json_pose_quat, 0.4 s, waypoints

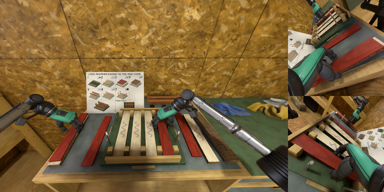R 499 -103 447, -1 1 -100, -3 100 1, 58, tips 15 11 124, 23 84 125, 6 83 126, -10 42 60, -22 41 55. L 495 401 424, 0 0 -100, -12 99 0, 42, tips 15 -18 124, 23 -75 125, 6 -76 125, -10 -40 64, -21 -39 58. Base. Head 0 26. Camera 134 0 871, 85 0 -52, 0 -100 0
{"right": {"position": [0.499, -0.103, 0.447], "rotation": [0.004, 0.015, -1.000, -0.006], "gripper": 0.058, "thumb": [0.015, 0.011, 0.124], "index": [0.023, 0.084, 0.125], "middle": [0.006, 0.083, 0.126], "ring": [-0.010, 0.042, 0.060], "little": [-0.022, 0.041, 0.055]}, "left": {"position": [0.495, 0.401, 0.424], "rotation": [0.001, 0.060, -0.998, 0.001], "gripper": 0.042, "thumb": [0.015, -0.018, 0.124], "index": [0.023, -0.075, 0.125], "middle": [0.006, -0.076, 0.125], "ring": [-0.010, -0.040, 0.064], "little": [-0.021, -0.039, 0.058]}, "base": [0.000, 0.000, 0.000], "head": [0.000, 0.452]}

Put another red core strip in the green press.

{"right": {"position": [0.500, -0.105, 0.476], "gripper": 0.055, "index": [0.023, 0.082, 0.125], "middle": [0.006, 0.082, 0.126], "ring": [-0.010, 0.041, 0.065], "little": [-0.021, 0.039, 0.059]}, "left": {"position": [0.495, 0.401, 0.454], "rotation": [0.001, 0.061, -0.998, 0.001], "gripper": 0.027, "thumb": [0.019, -0.060, 0.108], "index": [0.021, -0.051, 0.119], "middle": [0.005, -0.053, 0.117], "ring": [-0.010, -0.040, 0.059], "little": [-0.020, -0.039, 0.055]}}
